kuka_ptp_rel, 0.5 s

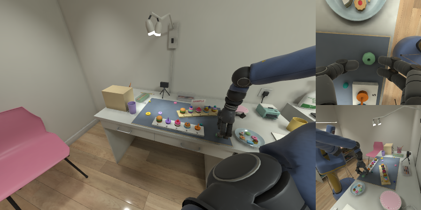R joints 35 132 -53 136 -58 16 -14, 268 -663 43, 0 0 -100, -57 82 0, 44, tips 0 -34 159, 15 32 161, -15 32 160. Torso joints 445. Base. Head -37 31. Camera 122 -62 534, 68 -52 -52, -60 -80 0

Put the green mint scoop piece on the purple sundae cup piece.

PTP_REL {A1 -0.21, A2 -1.77, A3 -2.35, A4 -0.09, A5 1.04, A6 -2.82, A7 -0.10}
GRIP(43.7)
